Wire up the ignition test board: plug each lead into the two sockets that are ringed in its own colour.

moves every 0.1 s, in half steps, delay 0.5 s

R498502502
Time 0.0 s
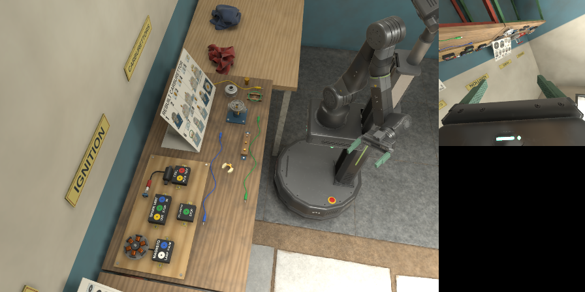C558 R623792412425507435560466427110e640719500

hold
R494502502
R490502503500502500500
R482502503502504500500
R476504502502504498500
R470504504502506498500
R464504506504508498500
R460504505506508498500
R453504507506510498500
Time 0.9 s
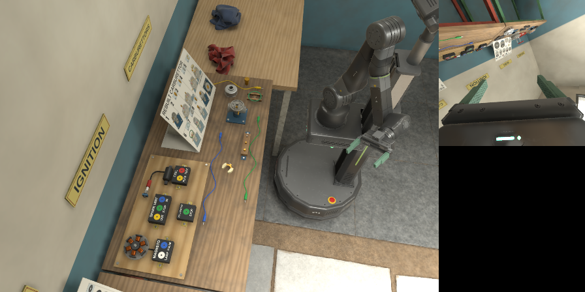C558 R621792412424507436559467426110e640719500

R447504508504510498500
R441506512506512498500
R435506516506514498500
R433506517506514498500
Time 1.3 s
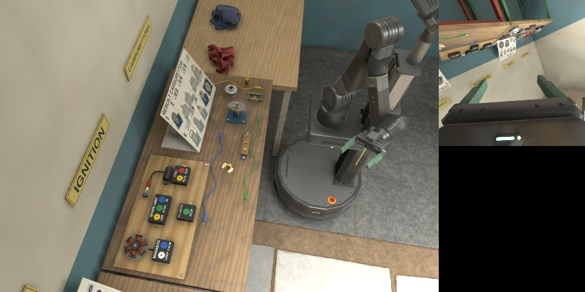C558 R614792412421510440555469422110e638718501

R428506521508514497500
R424506527508516497500
R420506531508516497500
R417506534508516495500
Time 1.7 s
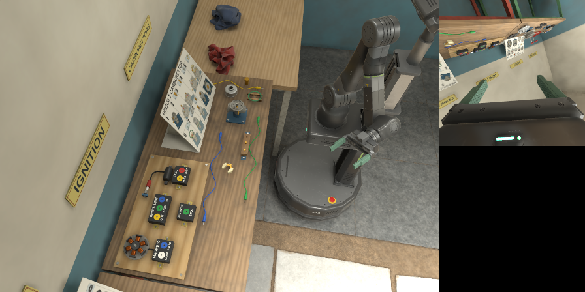C558 R601793414416514448547472416110e635718502

R415506542508518495500
R415506548508518495500
R414506552508518495500
R414504558508520495500
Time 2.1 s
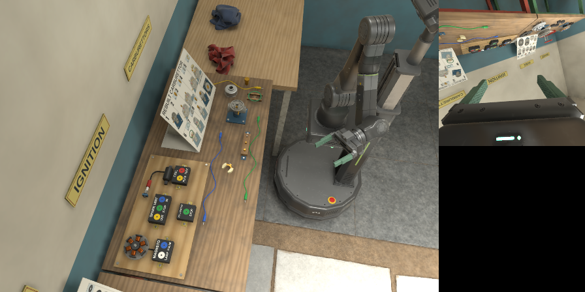C558 R585794419411519459537476410110e631718504

R413504564508520495500
R415504572506520494500
R416504579507520492500
R420504585507520492500
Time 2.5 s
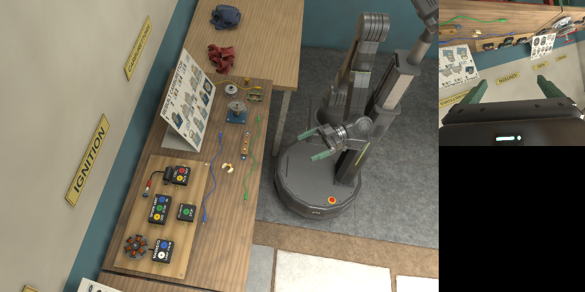C558 R566795428407525472524481405110e628717508

R424504591507520492500
R427502597507520492500
R433502600507520492500
R439502602506520494500
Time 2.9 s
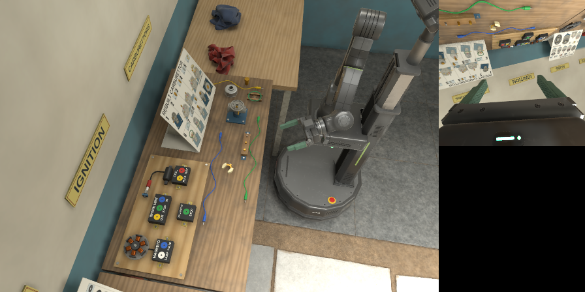C558 R546796445406532489507486401110e627717512

R443502602505518492500
R447502603505516492500
R453502603505516492500
R459504603503514492500
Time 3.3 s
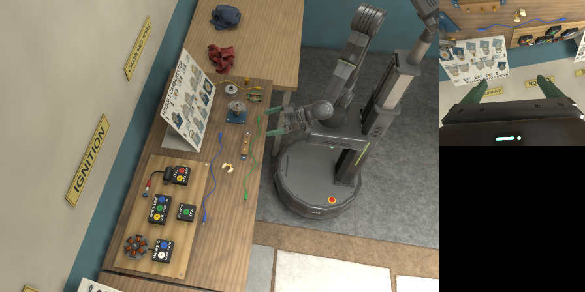C558 R532796463407537503494490401110e627716516

R463502606503512492500
R469500608502512494500
R477500609502514494500
R483500607502512494500
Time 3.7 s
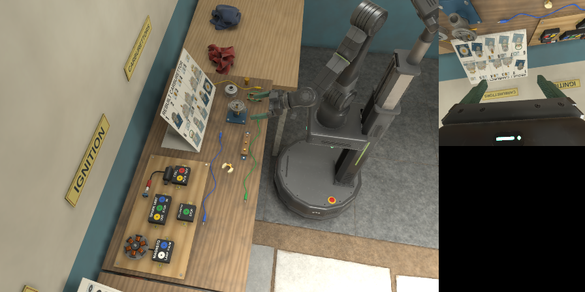C558 R520796485410542515481495402110e629716519

R485500603502510494500
R487500597502506494500
R486502585503500492500
R483506573503496492500
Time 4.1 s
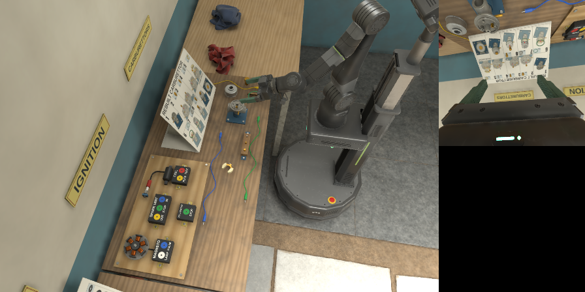C558 R513796508414546524472497404110e631716520

R480510565501492492500
R482512561499488492500
R488512559499488492500
R494512560500488494500
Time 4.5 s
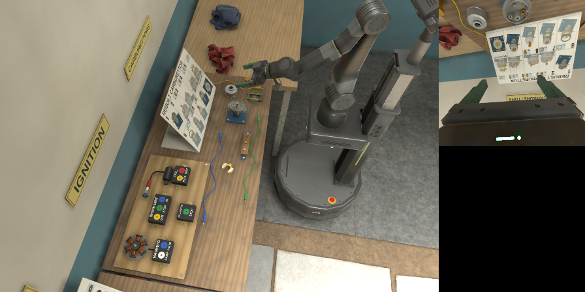C558 R510795531418551527469501405110e633716520

R498512558500488494500
R504512558498488494500
R508512557498488494500
R512512555500490496500
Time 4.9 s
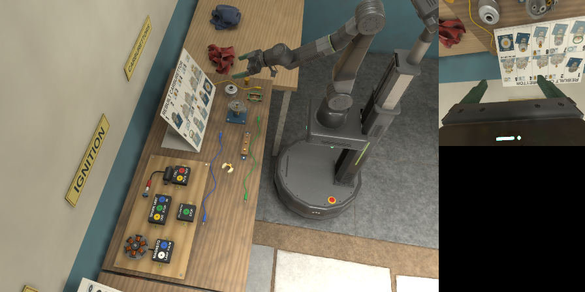C558 R506796542419555521476502403110e630716520

R515508551500490496500
R517506547498490496500
R519506545498492496500
R517506539498492498500
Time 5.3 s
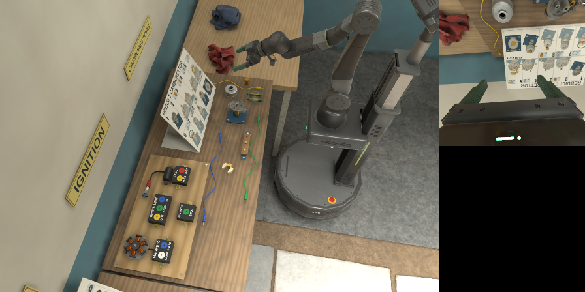C558 R507797555420559513486502401110e626716522

R520504535498492498500
R520504533500494498500
R520502529500494498500
R518502525498494500500
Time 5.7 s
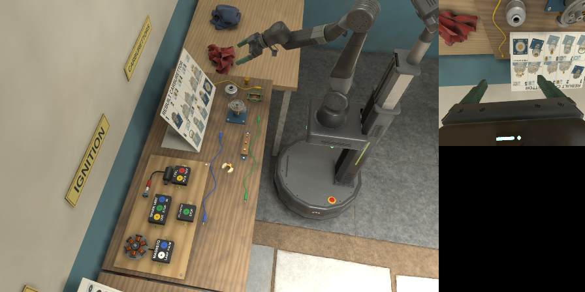C558 R510798565421561507493502400110e625717524

R516502523498496500500
R515502519500496498500
R513502515500496498500
R509502511
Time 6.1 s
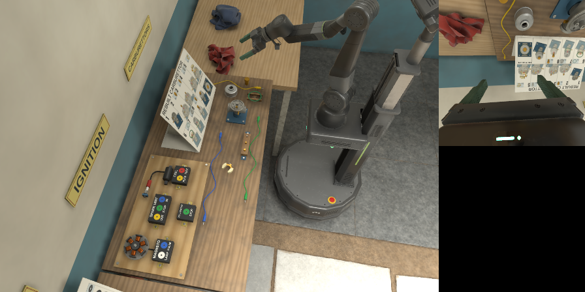C558 R514798573422562502498501400110e624717526

R508502507500498500500
R506502504
hold
hold
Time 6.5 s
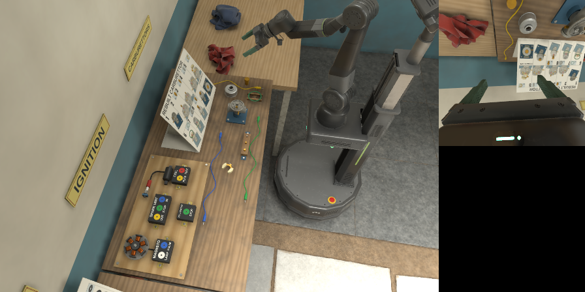C558 R517798577422563499502500400110e623717527

hold
hold
hold
R500504498
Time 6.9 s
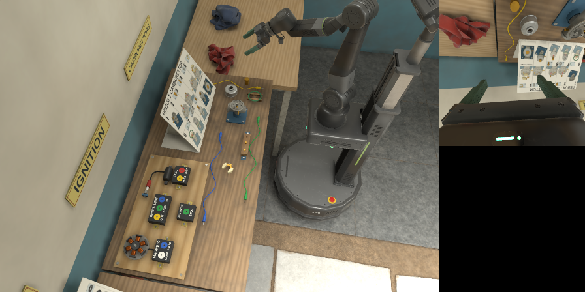C558 R518798578422563498503500400110e623717528

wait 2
R490506501500500500460
R476512504500498500460
R457520511500498500460
R443530518500498500460
R426538521500496500460
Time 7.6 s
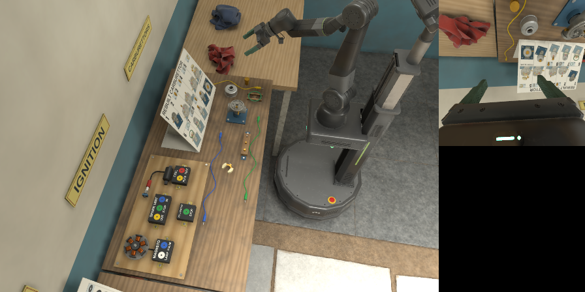C558 R518798578422563498503500400110e623717528

R418544523500496500460
R414548522500496502500
R417552518500496502500
R417554516500496500500
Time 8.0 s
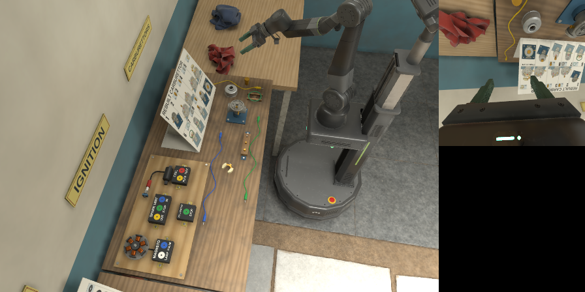C558 R510802581423563497504500400070e615718534

R417554514502496500500
R419556515502496502500
R419556513500496502500
R419556511500496502500
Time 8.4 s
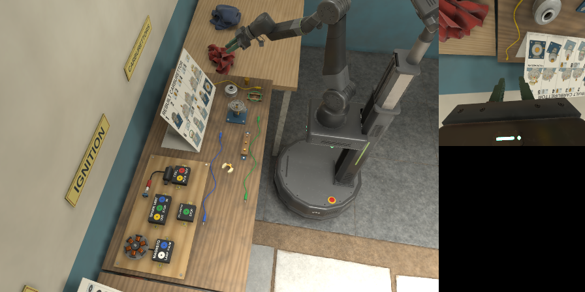C558 R491812585423563494507500400030e598725546

R420556505500496500500
R420558503500496500500
R420556501
R422554497
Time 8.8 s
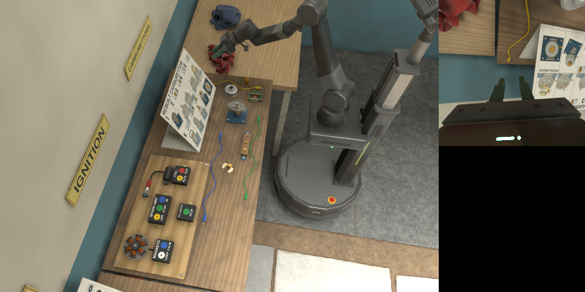C558 R473824589423563492511500401030e581735555

R428548493502498502500
R440540492
R452530493
R468520492
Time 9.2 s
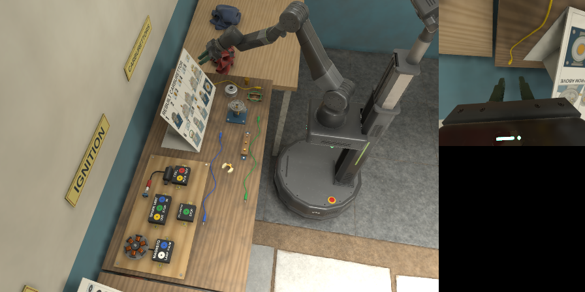C558 R453838590423563489514500401030e565748561

R484512495
R496504498
R500500498
hold
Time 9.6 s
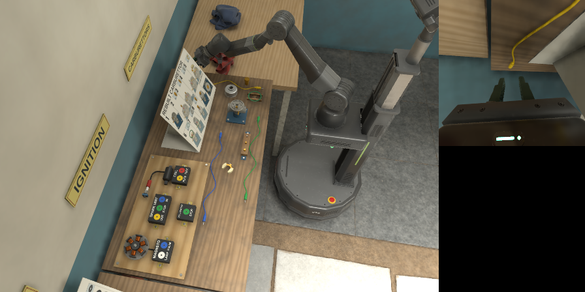C558 R441845589423563489515500401030e555760563

hold
hold
hold
hold
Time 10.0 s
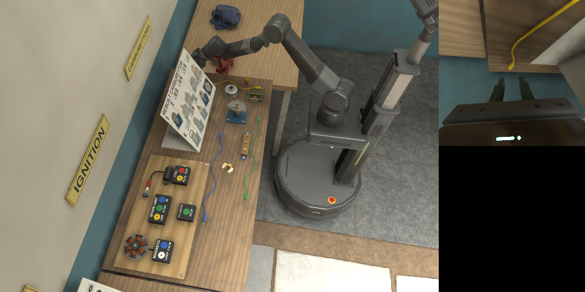C558 R439847588423563489514500401030e553762563

R504498498
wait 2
R502502498
hold
R500504498500502500500
R494510498500504500500
R488520495500506500500
R482530495500508500500
R478536495500510500500
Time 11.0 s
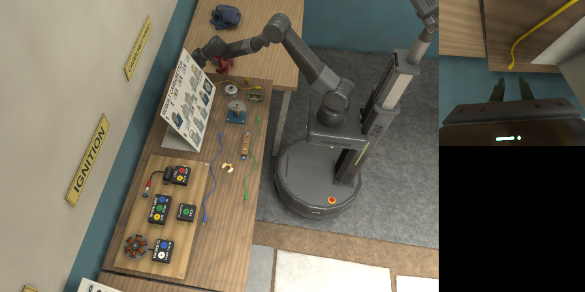C558 R439846588423563489514500401030e554761562

R478538495500510500500
R484532497
R492526497
R496520498
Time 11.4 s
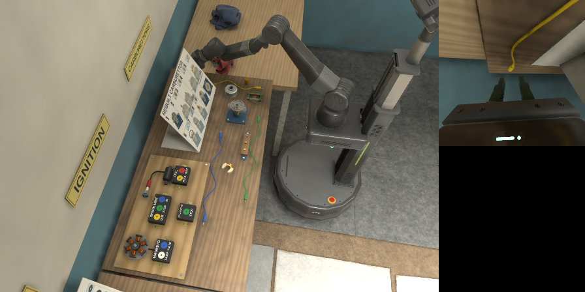C558 R436850588423563492510500401030e551764562

R498514498
R500508498500502500500
hold
hold
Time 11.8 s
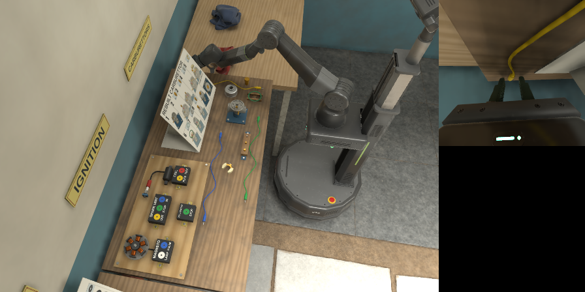C558 R432857587423563495506500400030e547770561

R500508498500500500470
hold
hold
hold
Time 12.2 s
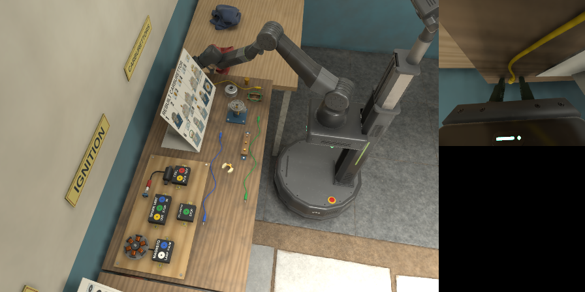C558 R432858587422563496505500400030e546770561

hold
hold
hold
hold
R500502498
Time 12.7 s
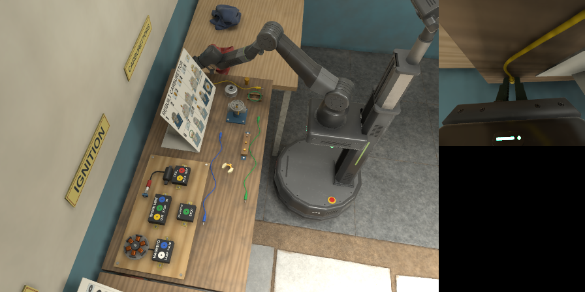C558 R432858587422563496505500400011e546771561

R502494500
R506478500
R512458503
R520440501
R528428502
R538418499
R546414495
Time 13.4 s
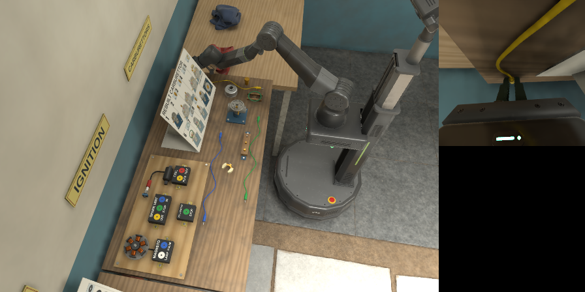C558 R432857587423563496505500400011e547769561

R555414492
R561414488
R563416484
R565418482
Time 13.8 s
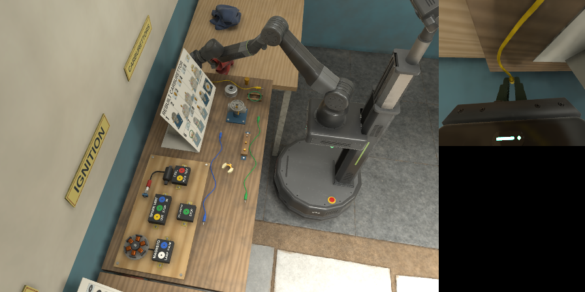C558 R436844588422563496505500400011e555758560

R569420481500502502500
R572422479502504504500
R572426475504510506500
R574430473505516508500
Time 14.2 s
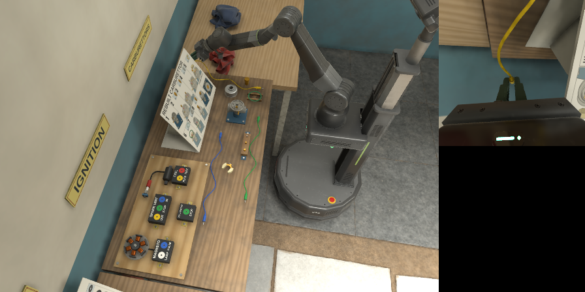C558 R448824587422563496505500400011e568743555

R574430471507520513500
R574430471509522515500
R574430469509524515500
R574428471509524515500
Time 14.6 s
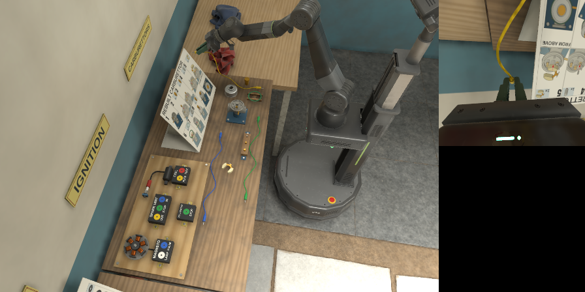C558 R463807583421561499502501400011e585730547

R574428473509524515500
R572432477509524515500
R559446484507520513500
R547462491503514508500
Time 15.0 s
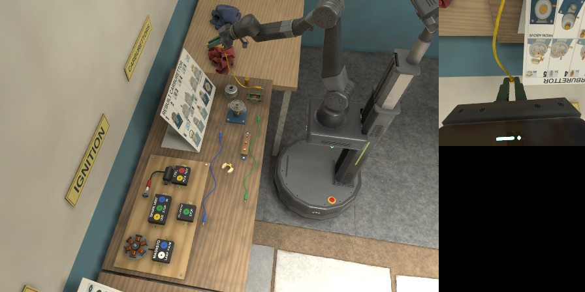C558 R479791577416553514487506401011e604720533

R539472493502512506500
R539468493502512506500
R549450493499516508500
R561432492497520510500
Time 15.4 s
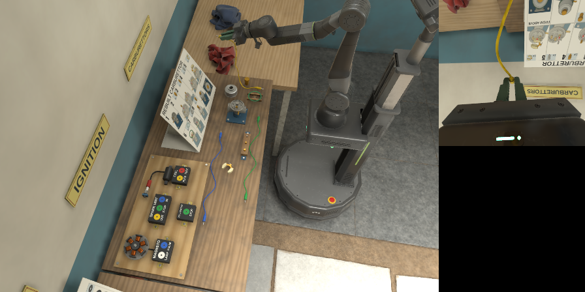C558 R494775571415542532469510406011e624717523

R563418492493520512500
R554412496487518511500
R544408497481516511500
R535404492479514511500
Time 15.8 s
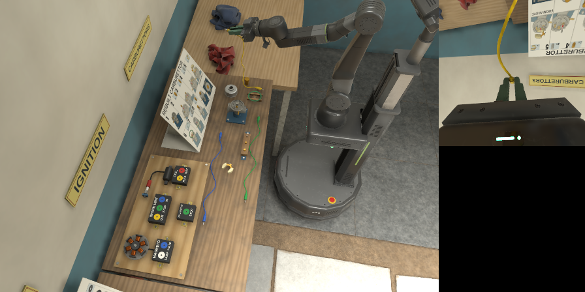C558 R503766570416536541460509409011e635716519

R525402486477512512500
R517404481477512512500
R508410466477512510500
R499418450477512510500
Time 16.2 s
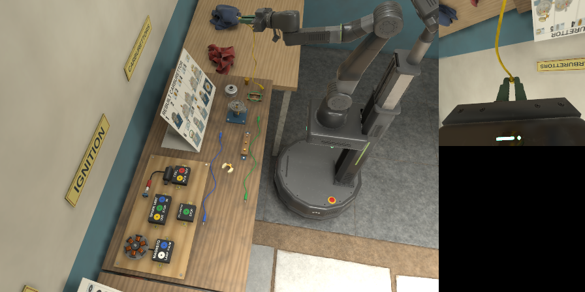C558 R515747569420533550447498415011e651718517

R493432433477512512500
R487446419477512512500
R484458409477512512500
R481470402477512510500
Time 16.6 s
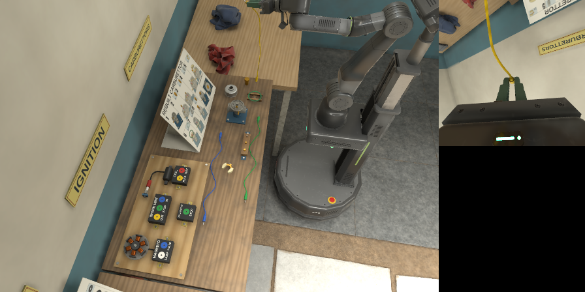C558 R521726565421535551440480422011e655719519

R479482398477512510500
R477490396477512512500
R473498398477512512500
R471504398477512510500
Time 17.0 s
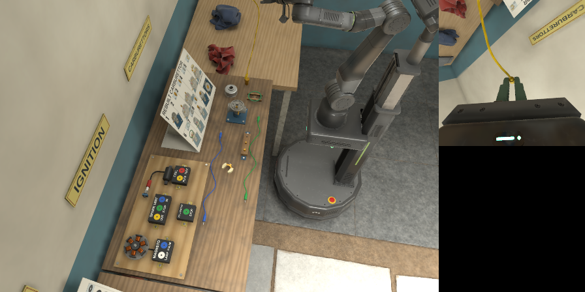C558 R519711549423537552436462433011e649718524

R469510398477512510500
R467514400477510512500
R465516401477510512500
R466518404477512510500
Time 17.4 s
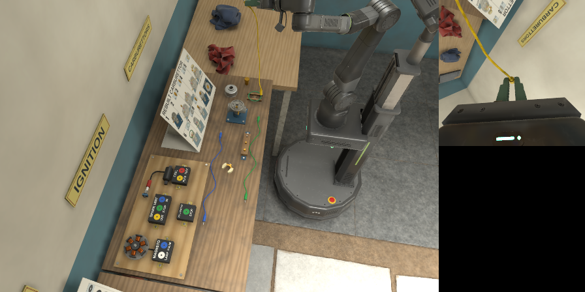C558 R515707527425540553434446447011e637717524

R468520414479512511500
R473518428481508509500
R481514451485506507500
R490510471492504503500
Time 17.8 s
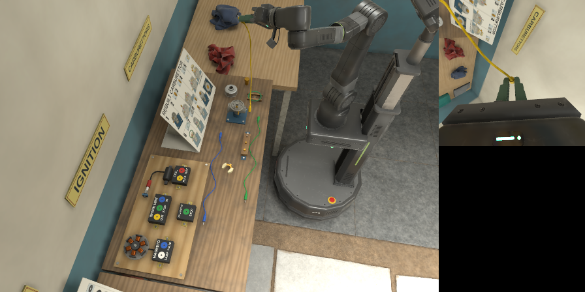C558 R507709502426543552436431466011e624717515

R495504488
hold
hold
R504502504
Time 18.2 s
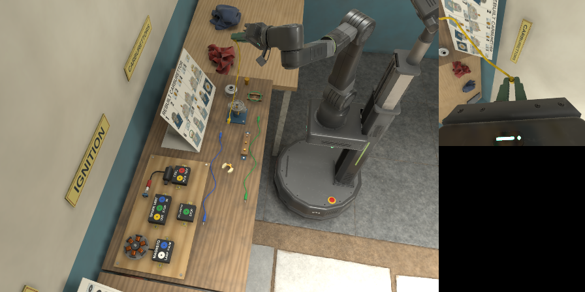C558 R502712487427545551438424479011e613719505

hold
hold
hold
hold
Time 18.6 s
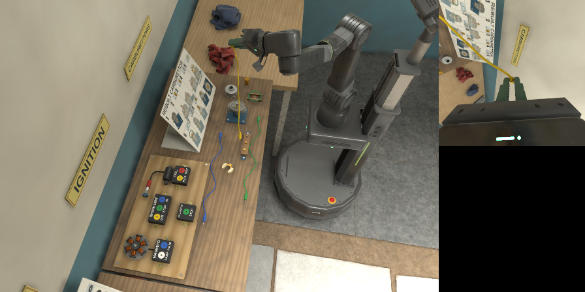C558 R500713484427546551439423482011e612719504

hold
hold
hold
hold
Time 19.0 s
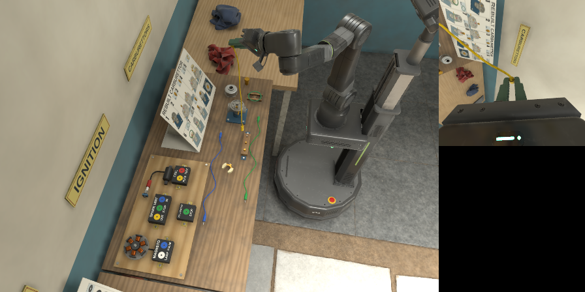C558 R500713484427546551439423481011e612719504

hold
hold
hold
hold
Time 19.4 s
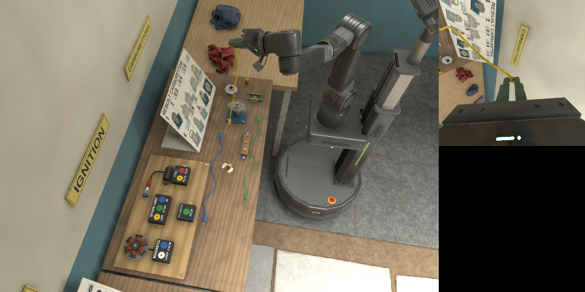C558 R500713484427546551439423481011e612719504

hold
hold
hold
hold
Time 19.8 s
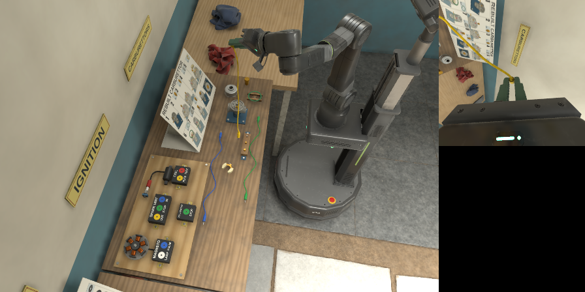C558 R500713484427546551439423481011e612719504

hold
hold
hold
hold
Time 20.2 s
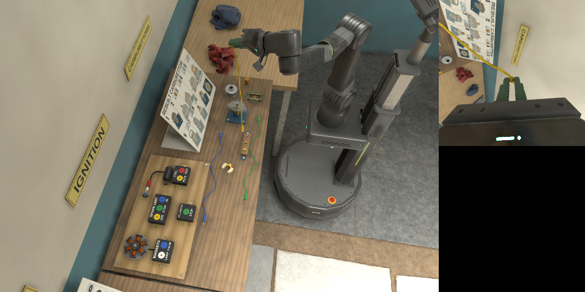C558 R500713484427546551439423481011e612719504

hold
hold
hold
hold
